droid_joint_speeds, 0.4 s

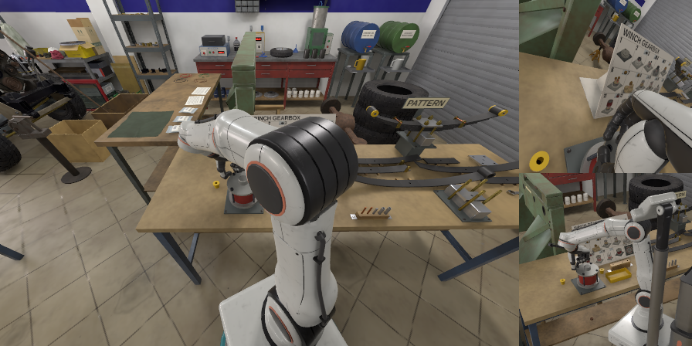R joints -13 6 110 -63 76 79, 579 -15 108, 0 0 -100, 35 -94 0, 2, tips 25 49 155, 26 83 157, 9 62 105, -14 57 94, -30 55 85. Torso joints 438. Base. Camera 17 122 650, 66 -31 -69, -42 -91 0

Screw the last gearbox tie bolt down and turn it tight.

[-0.04, -0.12, 0.14, -0.01, 0.01, 0.04, 0.99, -0.004, -0.003, 0.001, 0.000, 0.000, 0.000, 0.000, 0.000, 0.000, 0.000, 0.000, 0.000, 0.000, 0.000, 0.000, 0.000, 0.001, 0.000, -0.002]
